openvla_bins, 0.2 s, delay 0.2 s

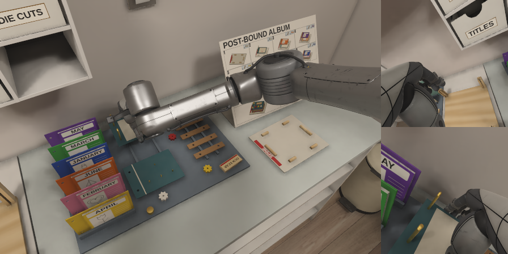R -197 -1 861, -3 68 74, -48 -66 58, 104, tips 8 -16 129, 25 113 135, 7 113 135, -11 112 131. L -397 114 312, 0 68 74, 81 44 -40, 104, tips 9 10 133, 25 -112 135, 7 -113 135, -11 -113 131. Base. Camera 1473, 0 -67 -74

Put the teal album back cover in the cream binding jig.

161 129 111 97 124 150 239 128 128 128 128 128 128 128 128 128 128 128 128 128 128 128 128 128 128 255 128 128 128 128 128 128 128 128 128 128 128 128 128 128 128
